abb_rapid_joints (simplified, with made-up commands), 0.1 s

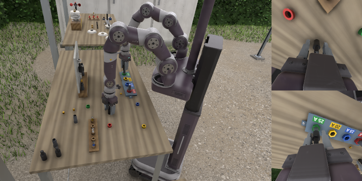R joints -8 37 25 95 0 24 125, 448 -131 81, -1 0 -100, -90 44 0, 35. L joints 26 36 34 108 6 2 37, 334 321 27, 1 0 -100, 94 -35 1, 47. Torso joints 806. Base. Camera -90 1066 815, 27 -76 -59, -92 -38 8
T_ROB_R: MoveAbsJ [-8.5,37.2,24.7,94.8,-0.4,23.6,125.0], v10, fine, tool0;
T_ROB_R: g_MoveTo 34.7;
T_ROB_L: MoveAbsJ [25.9,35.8,34.1,107.7,6.2,2.1,37.1], v10, fine, tool0;
T_ROB_L: g_MoveTo 47.0;
Set_torso [806.2];
Set_base [0.0,0.0,0.0];

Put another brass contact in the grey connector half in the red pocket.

T_ROB_R: MoveAbsJ [-8.6,37.1,24.9,94.6,-1.0,23.6,97.7], v10, fine, tool0;
T_ROB_L: MoveAbsJ [26.0,30.9,31.0,112.3,2.3,5.4,41.0], v200, fine, tool0;
Set_base [0.0,-0.1,0.0];
